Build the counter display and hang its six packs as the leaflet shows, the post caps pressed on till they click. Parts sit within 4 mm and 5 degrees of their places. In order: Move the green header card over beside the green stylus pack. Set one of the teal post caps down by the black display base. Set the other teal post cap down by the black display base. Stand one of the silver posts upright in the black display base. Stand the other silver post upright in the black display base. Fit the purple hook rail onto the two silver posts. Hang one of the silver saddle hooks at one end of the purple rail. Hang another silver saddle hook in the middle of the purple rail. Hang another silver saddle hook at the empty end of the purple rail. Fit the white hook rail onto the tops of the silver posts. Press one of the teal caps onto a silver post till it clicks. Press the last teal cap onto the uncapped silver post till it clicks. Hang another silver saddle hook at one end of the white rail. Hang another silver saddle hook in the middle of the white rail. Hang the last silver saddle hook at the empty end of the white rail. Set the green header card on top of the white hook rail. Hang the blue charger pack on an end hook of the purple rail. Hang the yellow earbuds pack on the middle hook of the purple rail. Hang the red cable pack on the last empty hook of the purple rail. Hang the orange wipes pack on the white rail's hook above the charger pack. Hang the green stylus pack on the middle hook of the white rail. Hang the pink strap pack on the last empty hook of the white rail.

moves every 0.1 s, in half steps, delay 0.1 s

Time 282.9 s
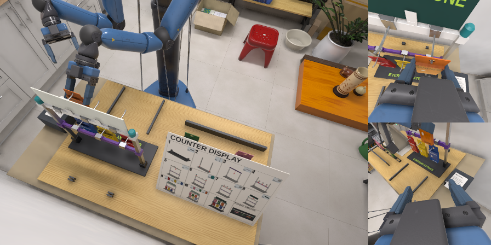C562 R385665411538556426411500454094e420675490 L410659353473561425406501534064e485657440

L492498475
L490500476
L493500479
L497504486
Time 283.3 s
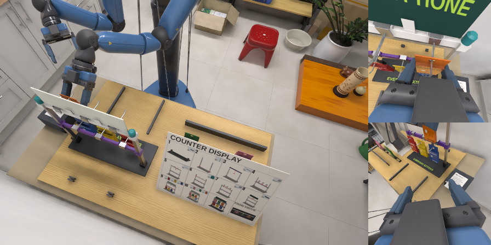C562 R385665411538556426411500454094e420675490 L408659348473560425406500534064e483654437

L498502494
hold
hold
hold
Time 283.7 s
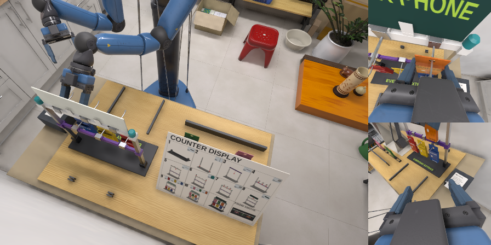C562 R385665411538556426411500454094e420675490 L408660346473560425406500534064e482653436

hold
L500500500500500500514
hold
hold
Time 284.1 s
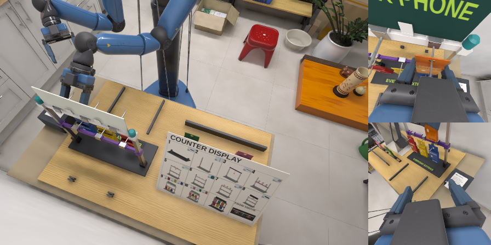C562 R385665411538556426411500454094e420675490 L407660346473560425406500534064e482653436

hold
hold
hold
L502498506
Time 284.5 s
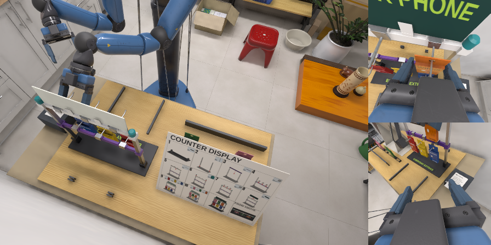C562 R385665412538556426411500454094e420675490 L408660346473560425406500534078e482653436

L506494517
L511490532
L515488545
L521488550500500500497
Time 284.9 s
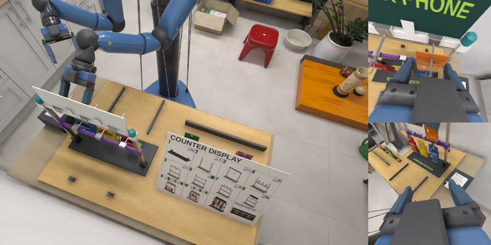C562 R385665411538556426411500454094e420675490 L409658349473560425406500534078e483655438

L529492547
L545504533500500500496
L564518514
L578530501
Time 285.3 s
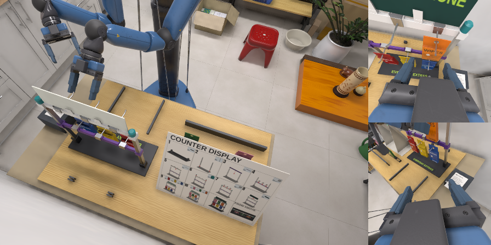C562 R385665412538556426411500454094e420675490 L416657359473560425406500534074e489661444

L589536495
L593536494
L595538495
L595538495
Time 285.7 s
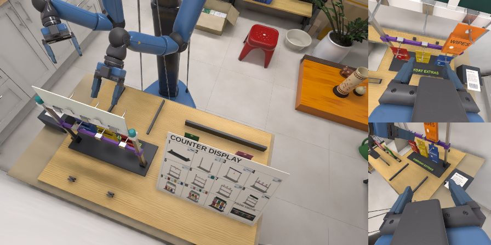C562 R385665411538556426411500454094e420675490 L435665358472560425406500535074e503668449

L594538496
L594538496
L595538495
L594536496502498499500
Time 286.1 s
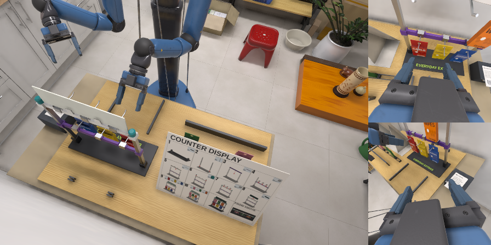C562 R385665412538556426411500454094e420675490 L456673357472560425406500535074e517673457

L594538496
L594538496
L595538495
L595536495
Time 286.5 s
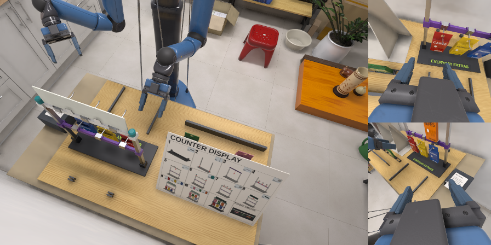C562 R385665411538556426411500454094e420675490 L477682356473561426406500534074e526675466

L594538496
L594538496
L594538496
L594538496
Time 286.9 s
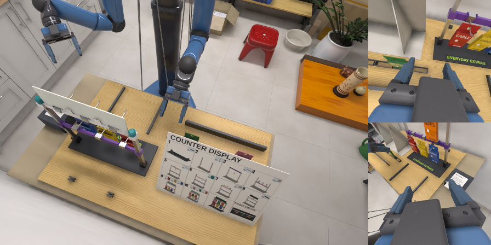C562 R385665412538556426411500454094e420675490 L498690354473561426406500534074e529675474

L594538496
L580538492
L556534483
L533530478
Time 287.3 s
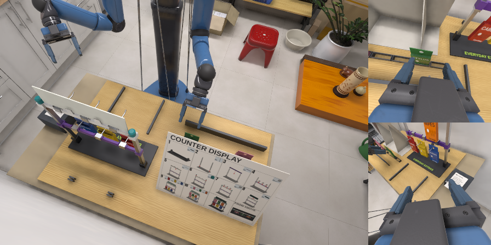C562 R385665412538556426411500454094e420675490 L517699353473561426406500534074e529675475

L509524478
L499514484
hold
L500500500
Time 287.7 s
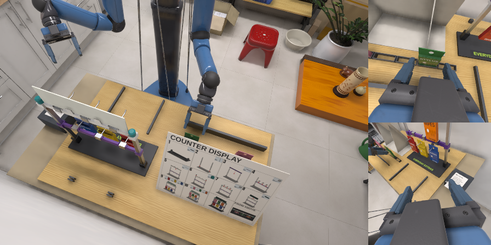C562 R385665411538556426411500454094e420675490 L521704348473561426406500534074e529675471

hold
hold
L500500500
hold
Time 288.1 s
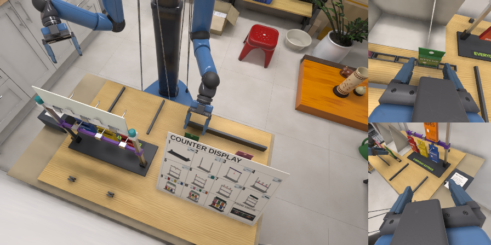C562 R385665412538556426411500454094e420675490 L521704348473561426406500534074e529675471

hold
L497506492
L495512485
L493516479
L493516479
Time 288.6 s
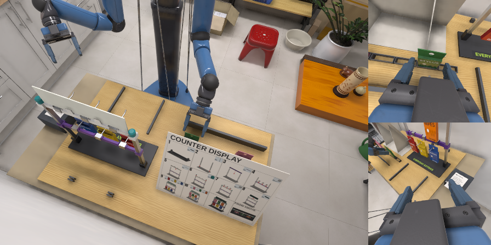C562 R385665412538556426411500454094e420675490 L520706346473561425406500534074e529675470

L494516481
L494514481
L494514483
L496510489
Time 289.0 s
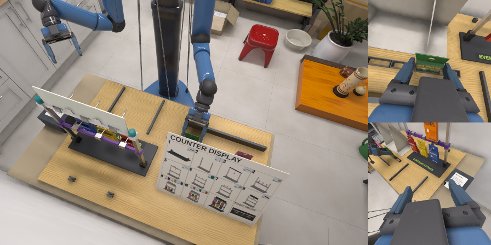C562 R385665411538556426411500454094e420675490 L519710341473561426406500534074e530675465

L498504494
hold
hold
L500500500502500499497
hold
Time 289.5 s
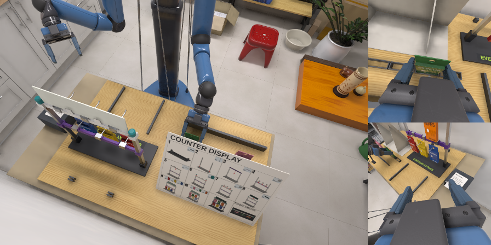C562 R385665411538556426411500454094e420675490 L518711340473561426406500534074e530675464

hold
hold
L499500503500500500497
hold
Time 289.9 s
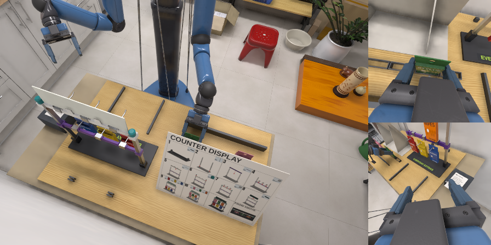C562 R385665411538556426411500454094e420675490 L518711340473562426406500534071e530675463

L500498500498500501497
hold
L500500500500500500497
hold
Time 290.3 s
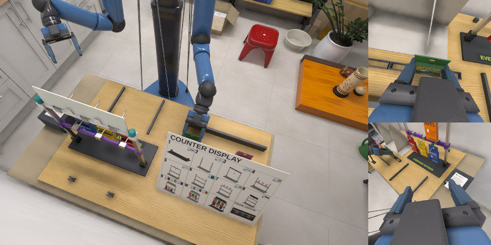C562 R385665412538556426411500454094e420675490 L518711340473561426406500534065e530675464

hold
hold
L500488500
L501476502
L502468506
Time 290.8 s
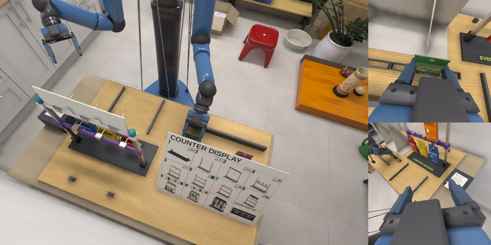C562 R385665411538556426411500454094e420675490 L518709340473561426406500534064e530675464

L505464515
L509466533
L509472546
L492472539
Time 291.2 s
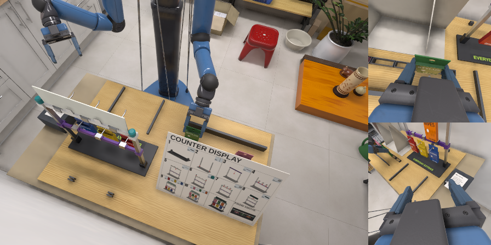C562 R385665411538556426411500454094e420675490 L520702345473562426406500534064e530675467

L466468524
L439462514
L418456508
L410452507
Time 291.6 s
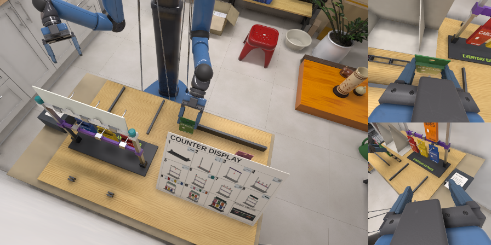C562 R385664412538556426411500454094e420675490 L510694351474561426406500534064e529675473

L410452507
L410452507
L410450507
L408450508
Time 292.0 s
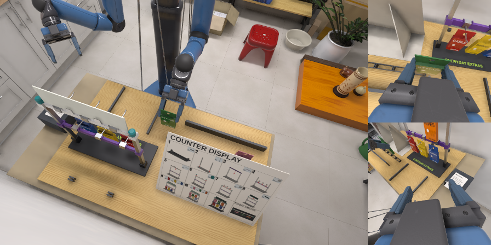C562 R385665412538556426411500454094e420675490 L490684353474561426406500534064e528675469

L407450506
L409452505
L410452507498500501500
L408452508
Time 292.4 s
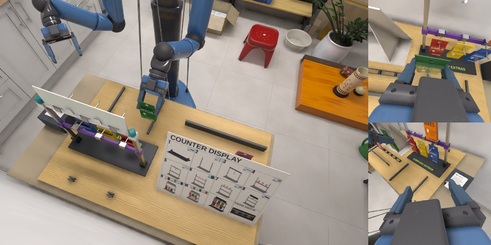C562 R385665411538556426411500454094e420675490 L470673355474561425406500533064e522674460

L408450508
L410450507
L411452507
L422460501
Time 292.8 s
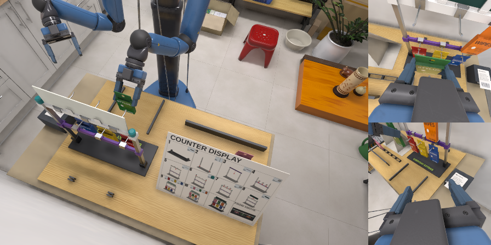C562 R385665412538556426411500454094e420675490 L450662357474561425406501533064e511671452

L437472494
L458486481
L475498470
L485504469
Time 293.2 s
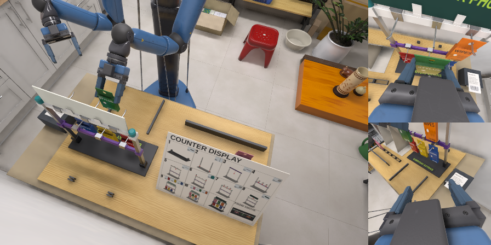C562 R385665412538556426411500454094e420675490 L437657354474561425406501533064e501666445

L492504475
L497502486
L499500496
hold
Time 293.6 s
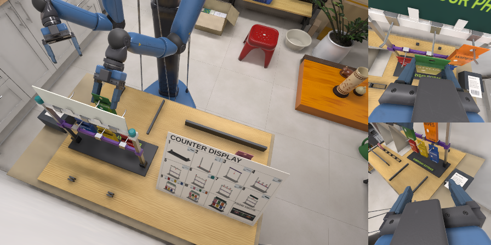C562 R385665411538556426411500454094e420675490 L435658349474561425406500533064e499664442

hold
hold
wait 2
L501500496
L499500492
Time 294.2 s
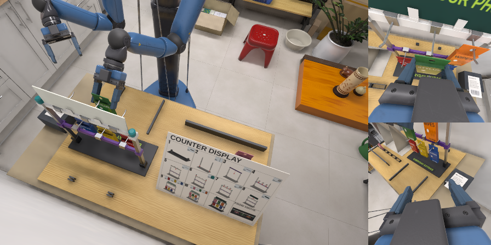C562 R385665411538556426411500454094e420675490 L435658350474561425406500534064e499664442

L498502488500498500500
L495504485
L494504483
L494504483
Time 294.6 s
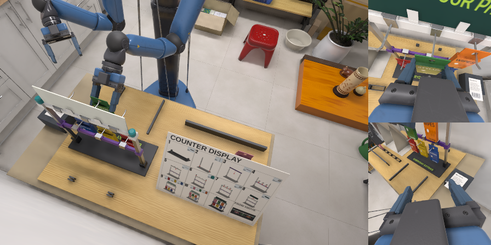C562 R385665412538556426411500454094e420675490 L434659346474561425405500533064e498663441

L493502479
L492500477
L492500475
L492498475
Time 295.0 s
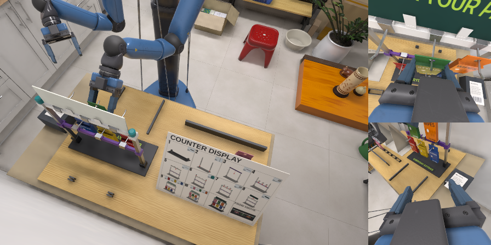C562 R385665412538556426411500454094e420675490 L433659342474561425405501533064e496662438

L493500479
L496504487
hold
L500500500
